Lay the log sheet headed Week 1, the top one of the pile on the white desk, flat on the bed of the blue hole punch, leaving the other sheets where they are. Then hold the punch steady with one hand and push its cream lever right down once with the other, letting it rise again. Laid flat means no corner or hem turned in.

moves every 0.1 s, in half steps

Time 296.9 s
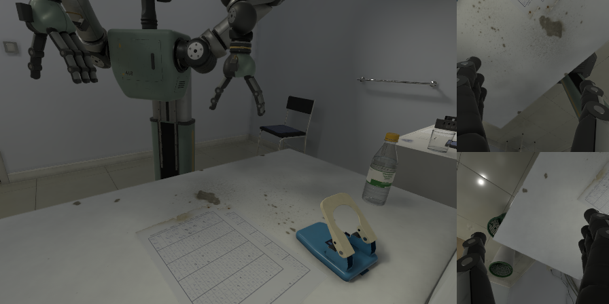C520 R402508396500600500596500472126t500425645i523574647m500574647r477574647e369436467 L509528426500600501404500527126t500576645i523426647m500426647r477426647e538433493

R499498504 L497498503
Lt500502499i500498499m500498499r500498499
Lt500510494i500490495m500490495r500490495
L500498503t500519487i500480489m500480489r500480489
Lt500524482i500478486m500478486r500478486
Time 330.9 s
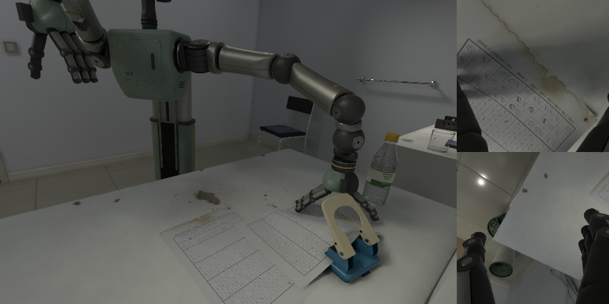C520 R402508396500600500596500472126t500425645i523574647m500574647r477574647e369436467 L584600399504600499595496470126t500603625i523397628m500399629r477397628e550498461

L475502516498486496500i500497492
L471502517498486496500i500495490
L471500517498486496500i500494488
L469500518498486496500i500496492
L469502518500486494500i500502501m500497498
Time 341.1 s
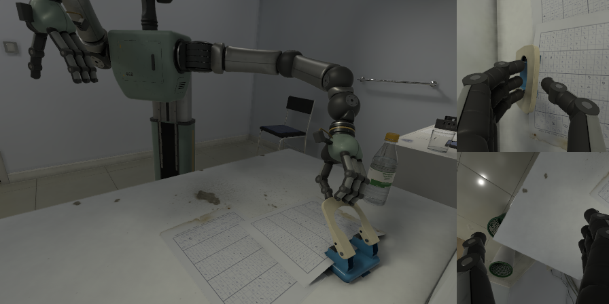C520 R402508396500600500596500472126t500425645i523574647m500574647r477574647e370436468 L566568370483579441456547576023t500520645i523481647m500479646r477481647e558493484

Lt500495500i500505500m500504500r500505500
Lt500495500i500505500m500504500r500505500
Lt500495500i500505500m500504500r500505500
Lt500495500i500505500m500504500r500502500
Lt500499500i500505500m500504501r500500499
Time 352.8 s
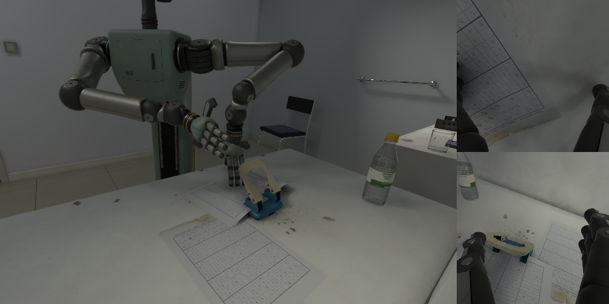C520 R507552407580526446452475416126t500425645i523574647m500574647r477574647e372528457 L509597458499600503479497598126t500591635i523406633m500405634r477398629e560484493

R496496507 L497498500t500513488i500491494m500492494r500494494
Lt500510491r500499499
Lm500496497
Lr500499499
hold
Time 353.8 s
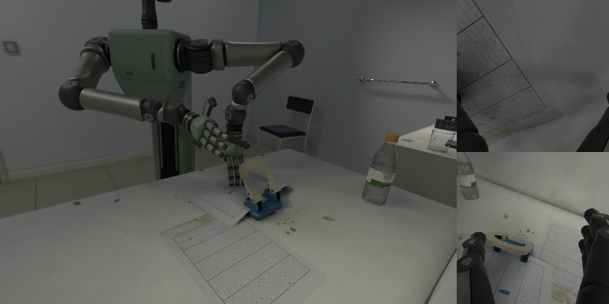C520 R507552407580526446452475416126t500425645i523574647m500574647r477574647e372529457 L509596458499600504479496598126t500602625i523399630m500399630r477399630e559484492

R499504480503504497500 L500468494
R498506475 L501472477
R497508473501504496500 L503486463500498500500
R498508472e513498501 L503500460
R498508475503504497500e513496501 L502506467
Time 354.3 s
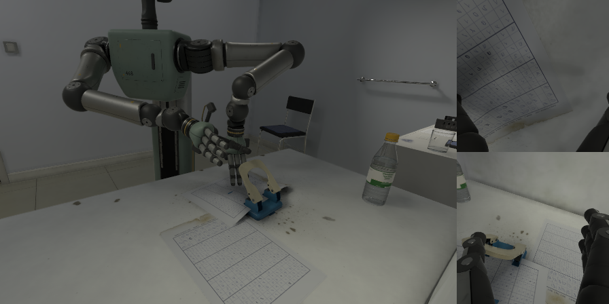C520 R507555399579525444448478417126t500425645i523574647m500574647r477574647e374529458 L510593450499600504478496597126t500602625i523399630m500399630r477399630e559485490

R499504477 L503510481
R497504482503502497500 L501514496
R498500490 L499516502
L499514502
R499498502 L499508502
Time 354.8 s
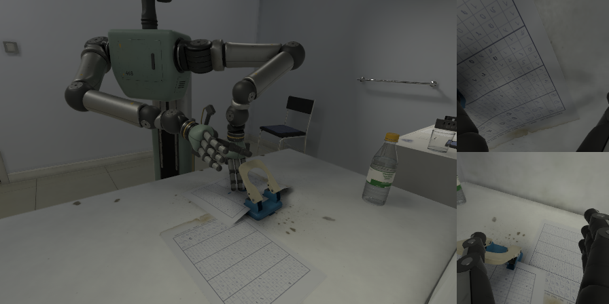C520 R507555396579524443447480418126t500425645i523574647m500574647r477574647e376529458 L510596448500600502478498598126t500602625i523399630m500399629r477398629e559486487

Lm500498499
hold
L500504503m500499499r500499499
hold
hold
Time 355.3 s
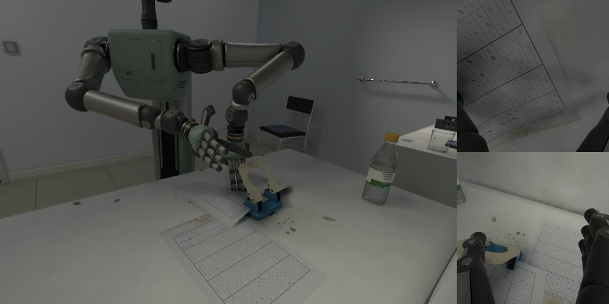C520 R507556396579524443447480418126t500425645i523574647m500574647r477574647e376530458 L510596448500600501478499598126t500602625i523399630m500398628r477397628e559486487

hold
R500498500
hold
hold
hold
R499512502 L499504502503500503500
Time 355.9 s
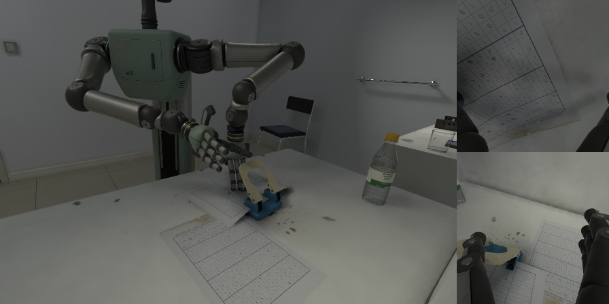C520 R507556395579524443447480418126t500425645i523574647m500574647r477574647e376529458 L510596448500600501478499598126t500602625i523399630m500398629r477397628e559486487

R499526502 L497508503500500503500
R495528506 L499510504499500502500
R488526514e495512506 L499510504500500500500
R483526517e489512504 L499508504500500500500
R481528518e486514504 L497508503500500500500
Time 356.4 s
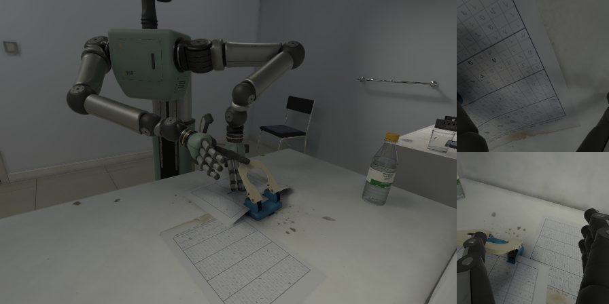C520 R505562397579524443447481418126t500426645i523574647m500574647r477574647e375533460 L510597448501600497478503597126t500602625i523399630m500398629r477397628e559486488

R481532518499500502500e488516505 L499508504502500501500r500501501
R485534517t500498499e491514508
R487538515e495516509
R487542512t500497499e496516510
R488546511e499514510
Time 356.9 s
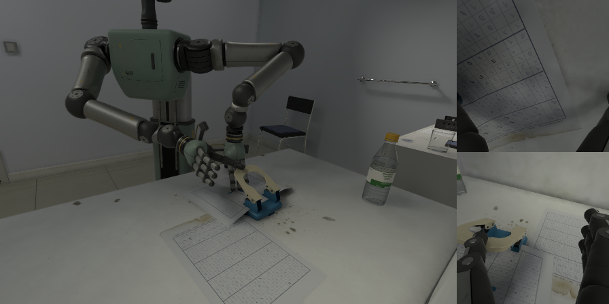C520 R502569401579523443446483418126t500427646i523574647m500574647r477574647e372537462 L510598448501600495478505597126t500602625i523399630m500397628r477396627e559486489

R491552508t500495498e503514508 Lr500502502
R495544503e511514509
R499544502e514514512 Lr500503502
R500544503e516512512
R500542503e518510510 Lm500501501
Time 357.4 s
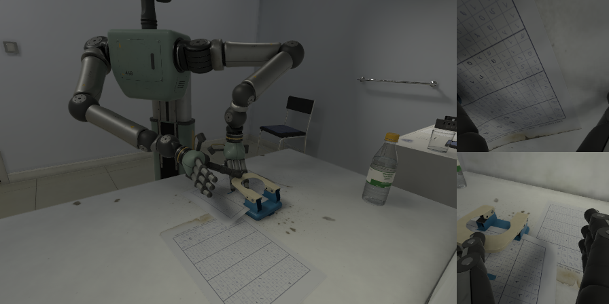C520 R501577402580522444446484417126t500424645i523574647m500574647r477574647e373540464 L510598448501600495478505597126t500602625i523399629m500397628r477397628e559486489

R497542500 Lr500503502
L499504502
hold
hold
hold
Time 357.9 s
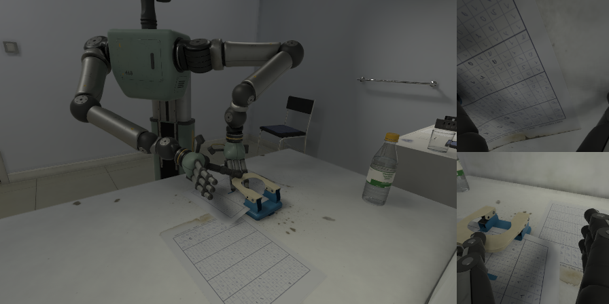C520 R501578402581521445446488416126t500424645i523574647m500574647r477574647e374541465 L510598448501600495477505597126t500602625i523399629m500398628r477398629e559486488

R497534500
R497536500
R497540500t500497498
R497542500
R497542500
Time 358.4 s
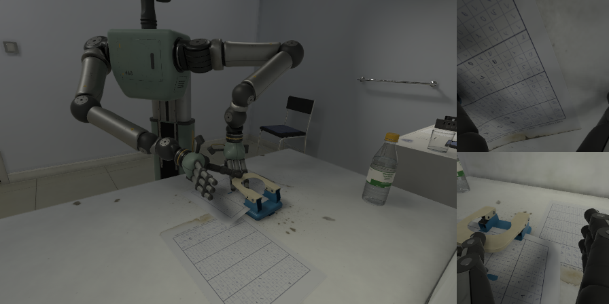C520 R501578402581521445446489416126t500424645i523574647m500574647r477574647e374542465 L510598448501600495477505597126t500602625i523399629m500398629r477398629e559486488

hold
hold
Rt500498499
Re512486492
R496542502t500498500e513476485 Lr500502501
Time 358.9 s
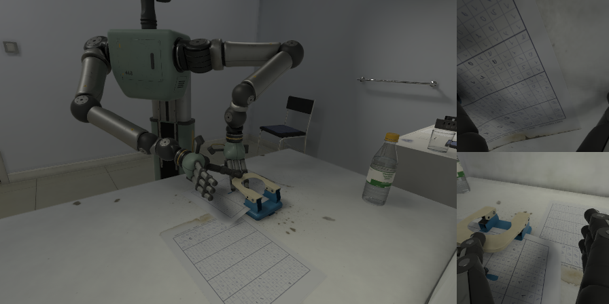C520 R501578402581521445446490416126t500424644i523574647m500574647r477574647e374540465 L510598448501600495477505597126t500602625i523399629m500398629r477398629e559486488

R497536500e513478488
R497522500e507490495
R497506497e500500500
R498488496e497502500 L499504504r500501501
R500474494e497492495
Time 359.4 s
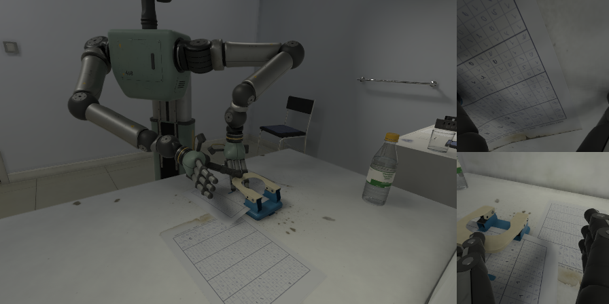C520 R502576401580523444446486417126t500423645i523574647m500574647r477574647e373539463 L510598448501600495478505597126t500602625i523399629m500398629r477398629e559486489

R501468496e499482489
R502468494e503478487 Lm500501500
R505470491e508476485
R508470488t500499499e512470484
R510470485e518470486
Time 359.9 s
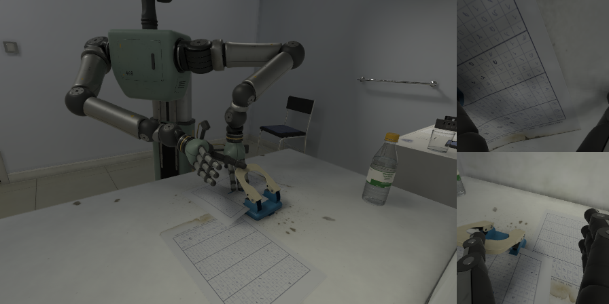C520 R504566399579524443446482418126t500424645i523574647m500574647r477574647e374533460 L510598448501600495478505597126t500602625i523399629m500398629r477398629e559486489

R513470482t500499499e519474490
R513470485t500499499e519474490
R505464491e508474488
R486450501e480488490
R460446510t500501501e451498489 Lm500499499
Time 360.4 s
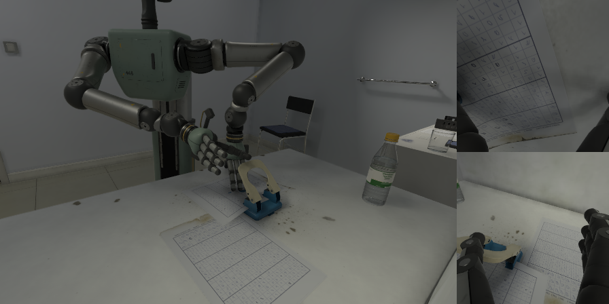C520 R505556395579524443446480418126t500423644i523574647m500574647r477574647e375528457 L510598448501600495478505597126t500602625i523399629m500398629r477398628e559486489

R433458518e426500491
R416472522e413498493
R409480524e408498499
R414482523e412496503 Lm500499499
R415482524e414494507
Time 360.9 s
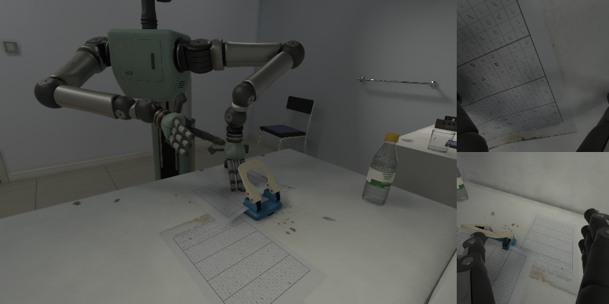C520 R484548401579524443447480418126t500424645i523574647m500574647r477574647e351527456 L510598448501600495478505597126t500602625i523399629m500398629r477397628e559486489

R421484521e421492511
R437486517e440492511
R460490512
R483496507
hold
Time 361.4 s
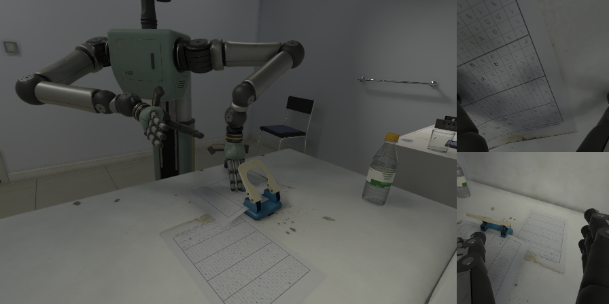C520 R470545404579524443447480418126t500424645i523574647m500574647r477574647e337526458 L510598448501600495478505597126t500602625i523399629m500398628r477397628e559485489

hold
Lr500503502
hold
hold
R497500503
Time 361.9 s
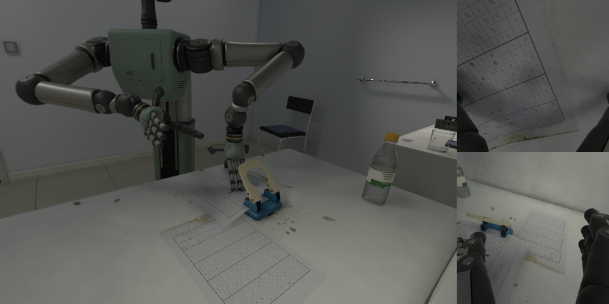C520 R470546404579524443447480418126t500424645i523574647m500574647r477574647e337526458 L510598448501600495478505597126t500602625i523399629m500398629r477398629e559485489

hold
hold
L504504498510500504500
L511504494513500503500
L516506488513500503500m500499499
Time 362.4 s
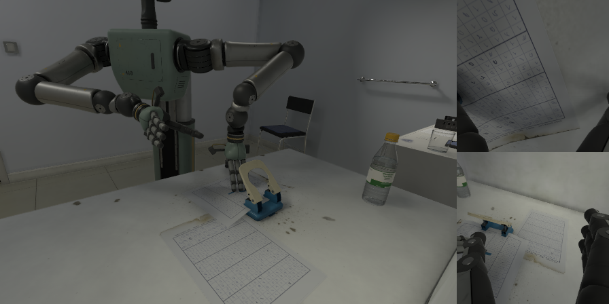C520 R470546404579524443447480418126t500424645i523574647m500574647r477574647e336526458 L511597447501600497478503598126t500602625i523399629m500398628r477398629e559486488

R500500500 L522506484513498503500
L524508481
L524508481i500498499r500502502
L524508481i500498498e501516490
L526508480i500499499e498514487
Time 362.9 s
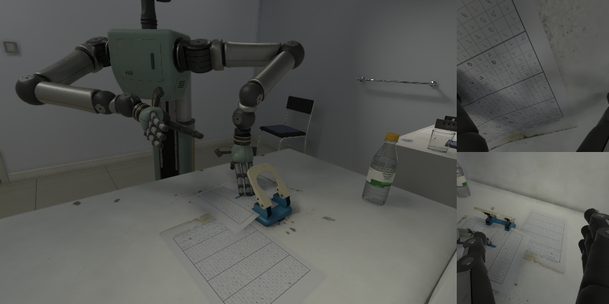C520 R470546404579524443447480418126t500424645i523574647m500574647r477574647e337526458 L517597441501600499478501597126t500602625i523397628m500397628r477396628e559487488

L524508481509498502500
L523508483r500504503
L524508481
L524508481509498502500m500501501r500505504
L524508481
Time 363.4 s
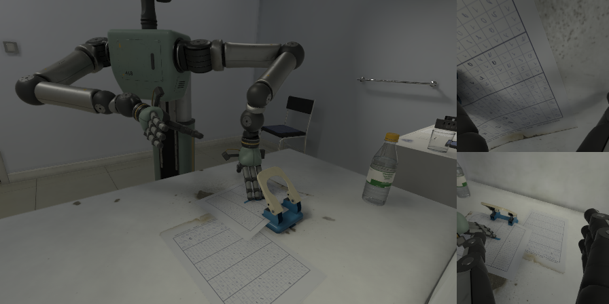C520 R470546404579524443447480418126t500424645i523574647m500574647r477574647e337526458 L523597435501600499477501597126t500602625i523398629m500397628r477397628e559487487

L524508481
L523508483507496504500m500502501
L520506486r500505504
L512506495
L504508501
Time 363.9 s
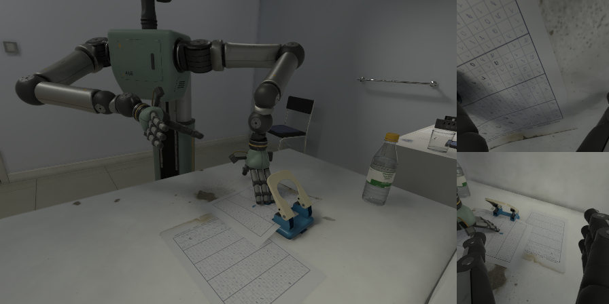C520 R470546404579524443447480418126t500424645i523574647m500574647r477574647e337526458 L528597430500600498476502597126t500602625i523398629m500398629r477398629e559487486

hold
hold
hold
hold
L514508493510502504500
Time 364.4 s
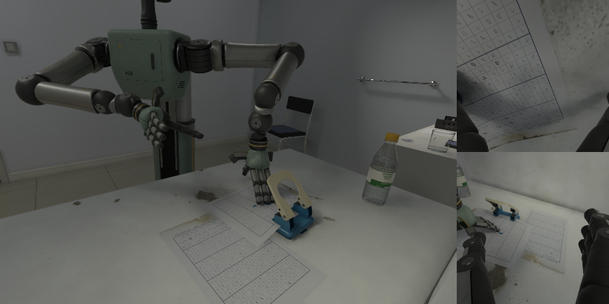C520 R470546404579524443447480418126t500424645i523574647m500574647r477574647e337526458 L528597430500600498475502597126t500602625i523398629m500399629r477398629e559487486

L527508481m500499499
L535508475509502502500
L535508475509504502500
L535508475
L535508475509502502500
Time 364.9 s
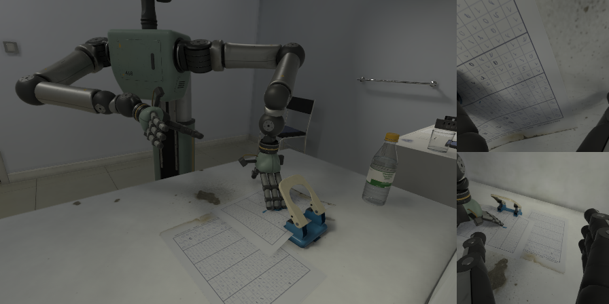C520 R470546404579524443447480418126t500424645i523574647m500574647r477574647e337526458 L536597422500600499479501598126t500602625i523398629m500398629r477398628e558488483

L535508475509504502500
L534508474m500499499
L535508475509502502500
L534508477509504502500r500504503
L534508477
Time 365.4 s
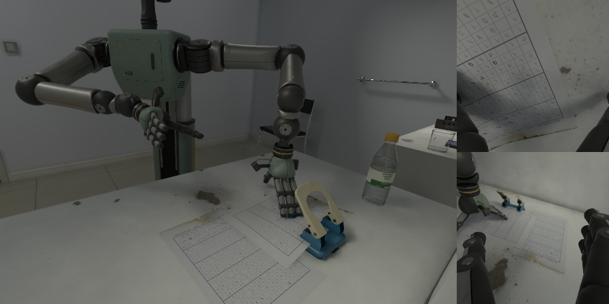C520 R470546404579524443447480418126t500424645i523574647m500574647r477574647e337526458 L545598414500600499482501598126t500602625i523398629m500397628r477397628e557490479

L535506475509502502500
L534506474509504502500
L534508474
L530508478509502502500
L527508484509502502500
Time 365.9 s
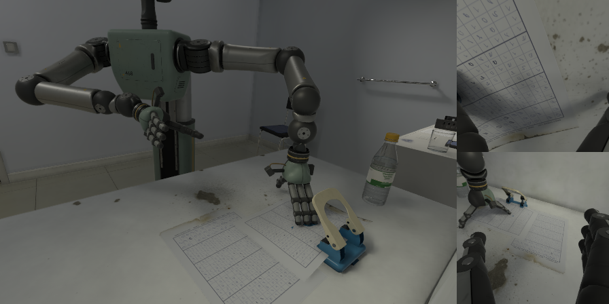C520 R470546404579524443447480418126t500424645i523574647m500574647r477574647e336526458 L554598406500600499485501599126t500602625i523398629m500398628r477398628e555492473

L517508493
L506508500
hold
L500508506
hold
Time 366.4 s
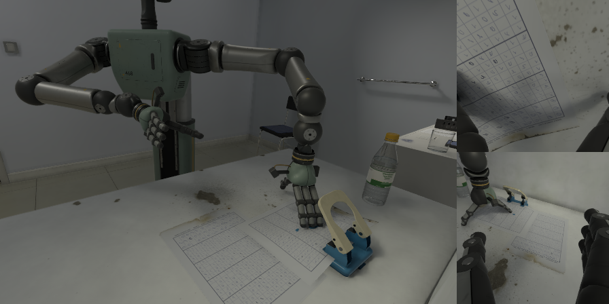C520 R470546404579524443447480418126t500424645i523574647m500574647r477574647e336526458 L556597405500600499486501599126t500602625i523398629m500398628r477398628e555493472

hold
hold
hold
hold
hold
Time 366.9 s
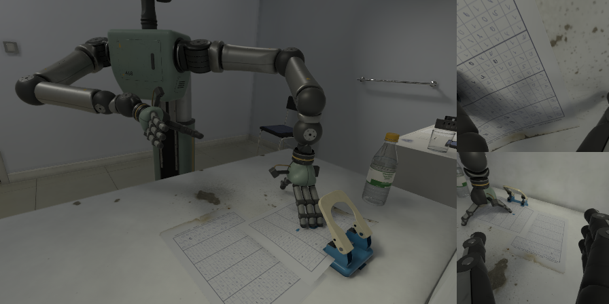C520 R470546404579524443447480418126t500424645i523574647m500574647r477574647e336526458 L556598404500600499486501599126t500602625i523398629m500398628r477398628e555493472

hold
hold
hold
hold
hold
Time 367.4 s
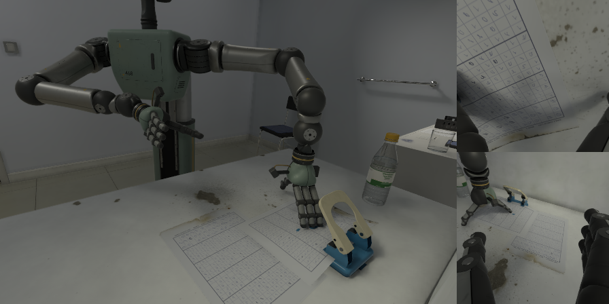C520 R470546404579524443447480418126t500424645i523574647m500574647r477574647e336526458 L556598404500600499486501599126t500602625i523398629m500398628r477397628e555493472

hold
hold
hold
hold
hold
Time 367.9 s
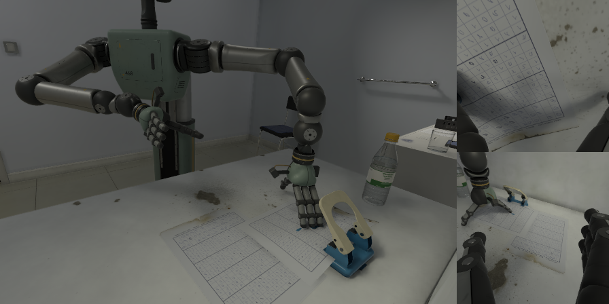C520 R470546404579524443447480418126t500424645i523574647m500574647r477574647e336526458 L556598404500600499486501599126t500602625i523398629m500398628r477397628e555493472

hold
Lr500505504
hold
hold
hold
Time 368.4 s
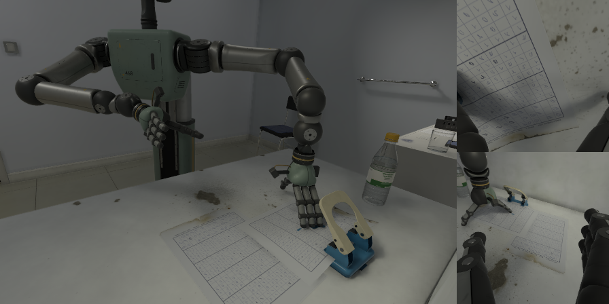C520 R470546404579524443447480418126t500424645i523574647m500574647r477574647e336526458 L556598404500600499486501599126t500602625i523398629m500397628r477397628e555493472

hold
hold
hold
hold
hold
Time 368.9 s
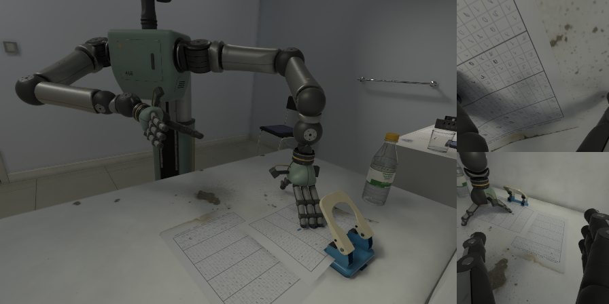C520 R470546404579524443447480418126t500424645i523574647m500574647r477574647e336526458 L556598404500600499486501599126t500602625i523398629m500397628r477397628e555493472

hold
hold
hold
Lm500501500r500506505
hold
